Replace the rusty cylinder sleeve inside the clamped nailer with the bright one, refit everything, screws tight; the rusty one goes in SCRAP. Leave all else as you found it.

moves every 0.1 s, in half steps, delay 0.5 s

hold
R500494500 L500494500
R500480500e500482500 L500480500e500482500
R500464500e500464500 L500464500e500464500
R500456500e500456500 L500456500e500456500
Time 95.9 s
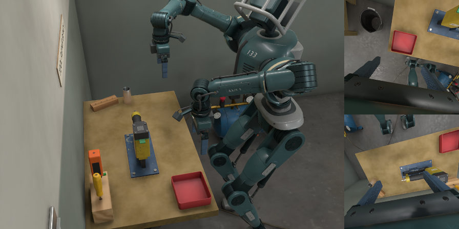C537 R487695586500600499519499402110e512652656 L521717494501600500481501598110e592642481

R500462500e500460500 L500462500e500458500
R500474500e499470502 L500474500e498468499
R500490500
hold
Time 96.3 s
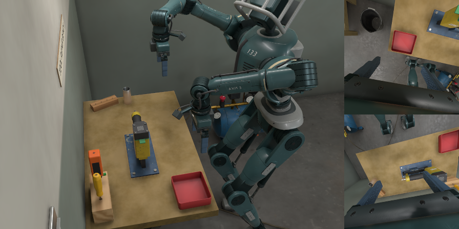C537 R486691586500600499519499402110e512648656 L521712494501600500481501598110e592638482

hold
hold
L500498500
B501501501
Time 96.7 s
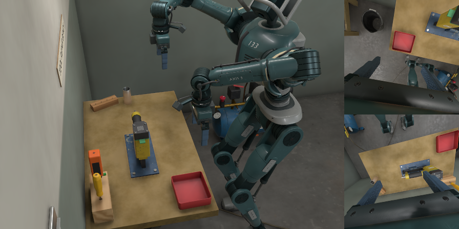C537 R487685586500600499519499402110e512642656 L521707494501600500481501598110e592632482

B503505503
B505510505
B508514507
B511518510
B513522512
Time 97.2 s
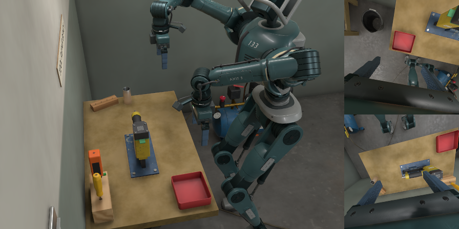C537 R487685586500600499519499402110e512642655 L521707494501600500481501598110e592632481

B515526514
B517529516
B518531517
B519533518
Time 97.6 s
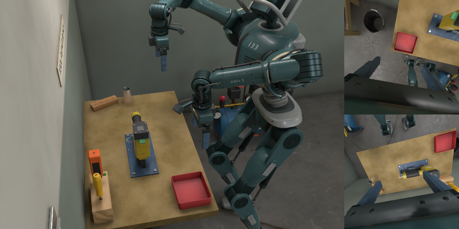C537 R485685578500600499521499402110e508642647 L521706488500600499479501598110e592632475

B520535520
B521537521
B522538521
B522538520
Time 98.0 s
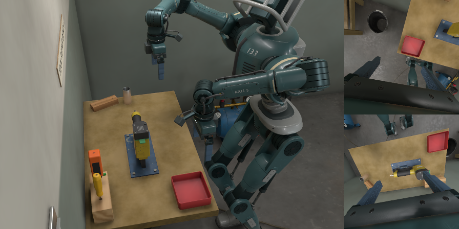C537 R482685560500600499525499403110e502642629 L522707471501600500475501597110e594632461

B521537520
B521536520
B520535519
B519533518
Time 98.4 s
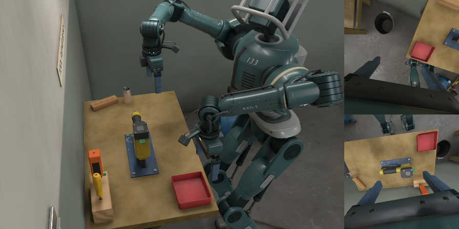C537 R479685535500600499531499405110e495642605 L525707449501600500469501595110e597632443

B517531517
B516528515
B514524513
B512520511
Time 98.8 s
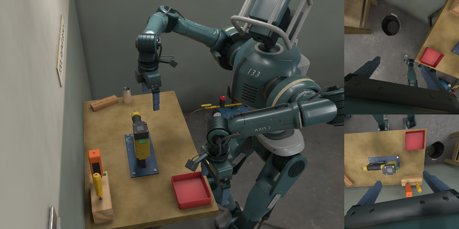C537 R478685510500600499537499407110e489642581 L528707427501600500463500593110e601632425

B510516510
B508512507
B505508504
hold
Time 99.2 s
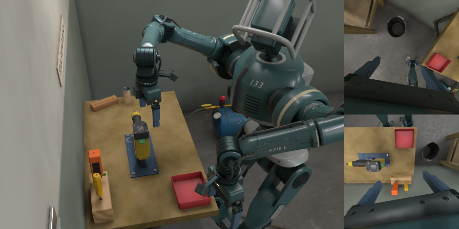C537 R478685489500600499541500409110e486642562 L533707408501600500459500591110e605632412

hold
hold
hold
hold
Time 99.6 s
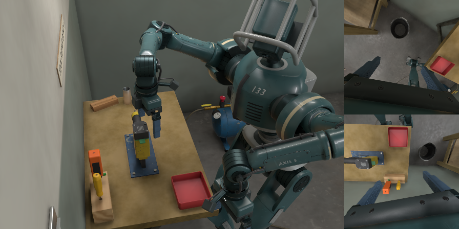C537 R478685479500600500544500410110e484642553 L535707399501600500456500590110e607632405

hold
hold
hold
L501500498
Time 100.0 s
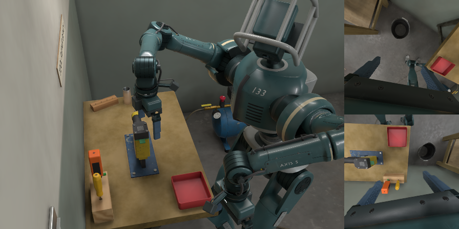C537 R478685479500600499544499410110e484642553 L535706399501600500456501590110e607632405

L504498493501500502500
L506496485502500507500
L510494478503502511500
L512494472504504516500e544524492
L516496467505504518500e553532490
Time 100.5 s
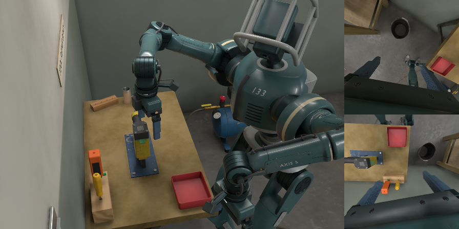C537 R478685478500600499544499410110e484642553 L535707399501600500456501590110e607632405

L516500467506506523500e558544487
L513504468508508525500e560558486
L508510471509510527500e558572485
L502516478508514531500e552584485
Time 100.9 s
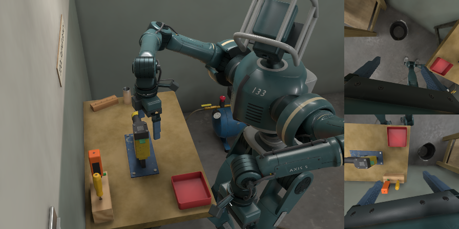C537 R478685478500600499544499410110e484642553 L537706395493600502458495590110e614636403

L491522487507518533500
L475524499507522535500
L459526511504526537500e506604485
L445524524502530536500
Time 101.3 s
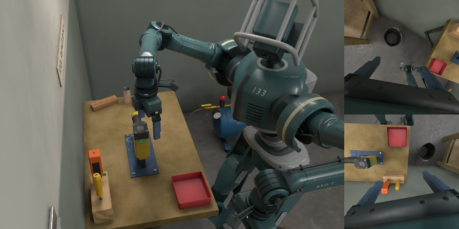C537 R478685478500600499544499410110e484642553 L540706388474596509465482592110e627649400

L433518537502532536500e472604488
L422510549500534537500e459590491
L412498561497536539500e442582492
L412490569494536536500e435570494
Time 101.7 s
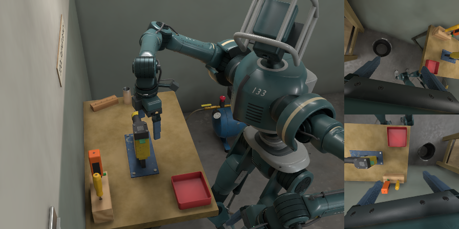C537 R478685478500600499544499410110e484642553 L535712388452585521488470595110e633671397

L415482574493536533500e430556497
L420476577491534533500e425548500
L429472576491532531500e429538503
L438470572490528526500e435524502
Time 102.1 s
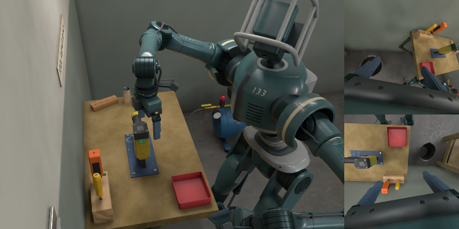C537 R478685478500600499544499410110e484642553 L518714398438570536522471593110e624692395

L449472563492522521500e441516504
L463476552493518517500e455510504
L475482537494514513500
L485488523496508507500
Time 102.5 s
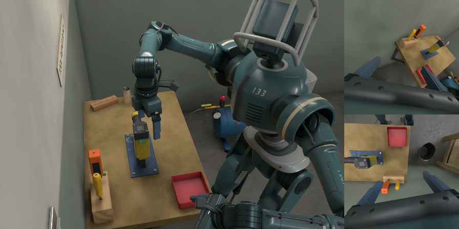C537 R478685478500600499544500410110e484642553 L500709415434556549551486585110e607703395

hold
hold
hold
hold
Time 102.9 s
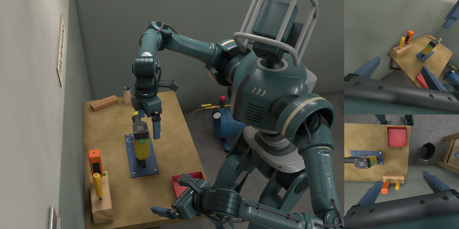C537 R478685478500600499544499410110e484642553 L491704427434551556564499577110e597705396

R491506504500502500460
R479514507500502500460
R461526512500504500460
R448538516500508500468
R434548521500510500500
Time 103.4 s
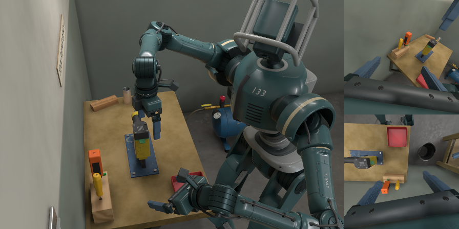C537 R478685478500600499544499410110e484642553 L491703428435550556565500576110e596705396

R423554524500510500500
R422556526500510500500
R422556526500512500500
R423556524500510500500
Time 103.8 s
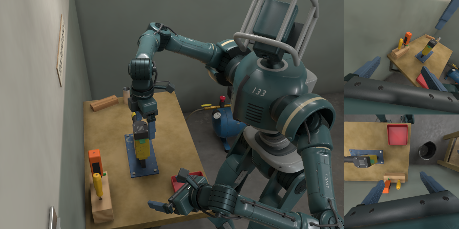C537 R472689480500600499542500409087e482645555 L491703428434550556565500576110e596705396

R421556523500510500500
R421554523501512502500
R423554524501512502500
R429550522500510500500
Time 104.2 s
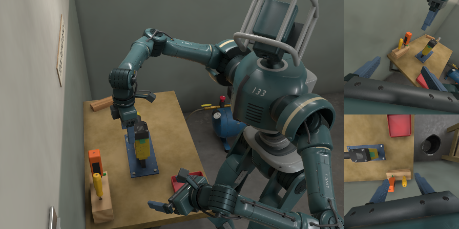C537 R456701486500600499534499406068e479653557 L491703428435550556565500576110e596705396

R441542519500508500500
R457530513
R475518508499502502500
R488508505499502502500
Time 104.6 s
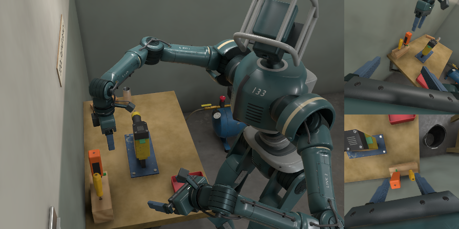C537 R438713491500600500526500403068e477661555 L491703428435551556565500576110e596705396

hold
hold
hold
hold
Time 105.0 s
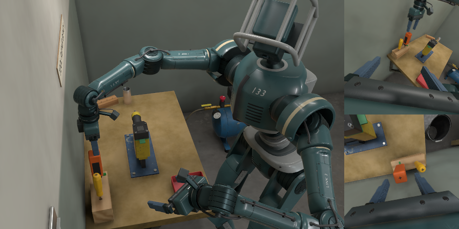C537 R427721495500600500521500402068e477667551 L491703428435551556565500576110e596705396

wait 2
R500510500500500500494
R498526499
R498542499
R500550500500498500500
R499556502
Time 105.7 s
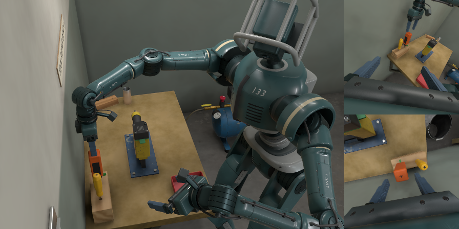C537 R426722495500600500520500402068e477667551 L491703428435550556565500576110e596705396

R498556501
R498556501
R498554499500498500500
R498544499
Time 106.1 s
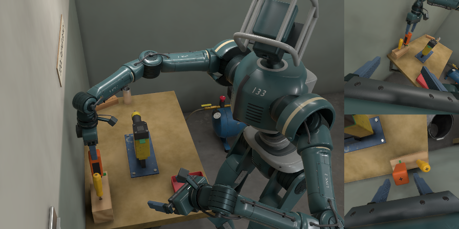C537 R426730495500600500521500402062e476671551 L491703428435550556565500576110e596705396

R500532500
R500516500
hold
hold
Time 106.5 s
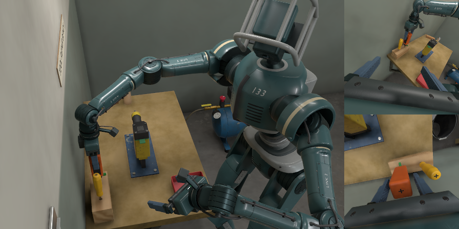C537 R425742496500600500522500402062e476677550 L491703428435550556565500576110e596705396

R500500500500500500460
R500500500500500500460
R500500500500500500460
R500500500500500500460
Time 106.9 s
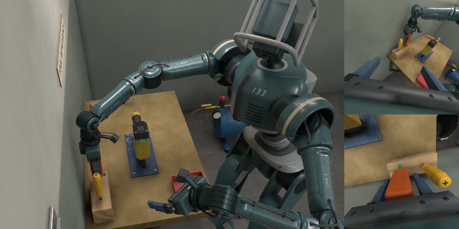C537 R425747496500600500522500402062e477680549 L491703428435550556565500576110e596705396

R500500500500500500460
R500500500500500500490
R500500500500500500490
R500500500500500500490
hold
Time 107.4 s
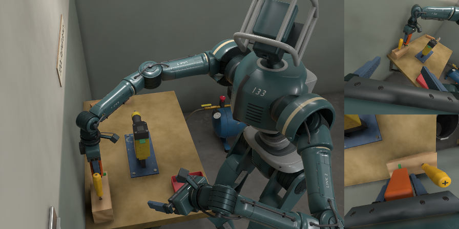C537 R425747496500600500522500402042e477680549 L491703428435550556565500576110e596705396

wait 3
R500488500
R500472500
R500450500
R500436500
R500426500e501454502
R505426505e501452513
R519430522
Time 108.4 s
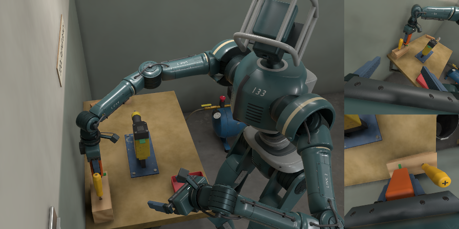C537 R425745496500600500522500402042e476678549 L490703428435550556565500576110e596705396

R532434540
R543432554
R550430558501502498500
R552430560
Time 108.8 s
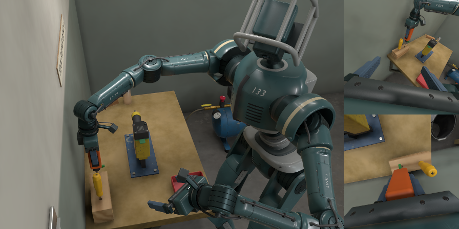C537 R425731496500600500522500402042e476670551 L490703428435550556565500576110e596705396

R552432560500502500500 L500500500
R552430560
R552430560501502498500
R552430560501502498500
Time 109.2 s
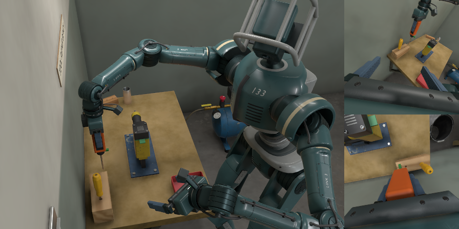C537 R433717505499600500522500402042e476660569 L490703428435550556565500576110e596705396

R552432560
R550444558e527480559
R546460552501502498500
R533478538
